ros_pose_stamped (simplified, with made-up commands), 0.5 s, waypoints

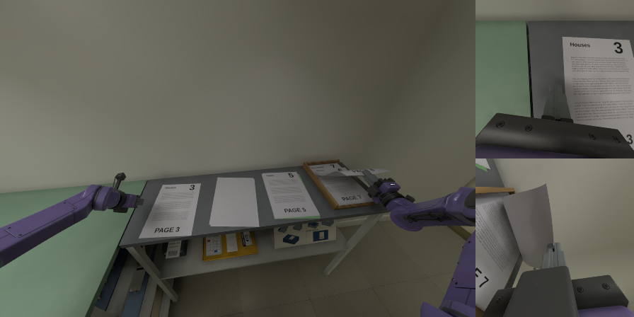R 572 -651 1038, 99 -10 2, -1 1 100, 2. L 654 355 930, 55 -15 -82, -27 -96 0, 0. Base. Camera 137 -13 1509, 80 -12 -59, -15 -99 0
right_pose: {position: {x: 0.5722, y: -0.6515, z: 1.0376}, orientation: {x: 0.518, y: 0.473, z: 0.476, w: 0.530}}
right_gripper: {position: 0.0017}
left_pose: {position: {x: 0.6543, y: 0.3548, z: 0.9303}, orientation: {x: 0.945, y: -0.130, z: 0.298, w: 0.039}}
left_gripper: {position: 0.0000}
base: {forward: 0.0000, left: 0.0000, turn_left: 0.000}

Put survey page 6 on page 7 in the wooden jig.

right_pose: {position: {x: 0.5121, y: -0.6506, z: 0.9207}, orientation: {x: 0.540, y: 0.492, z: 0.458, w: 0.507}}
right_gripper: {position: 0.0000}
left_pose: {position: {x: 0.6542, y: 0.3547, z: 0.9303}, orientation: {x: 0.945, y: -0.130, z: 0.298, w: 0.039}}
base: {forward: 0.0000, left: -0.0001, turn_left: 0.000}
